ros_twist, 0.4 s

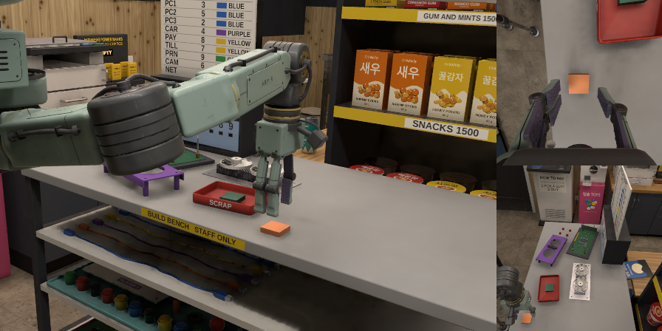R 586 -275 61, 0 1 -100, 98 19 0, 58. Base. Camera -124 -876 400, 69 66 -29, 70 -72 4

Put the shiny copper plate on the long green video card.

twist: {linear: {x: 0.000, y: 0.000, z: -0.022}, angular: {x: 0.00, y: 0.00, z: 0.00}}
gripper: {position: 0.058}
cmd_vel: {linear: {x: 0.000, y: 0.000}, angular: {z: 0.000}}
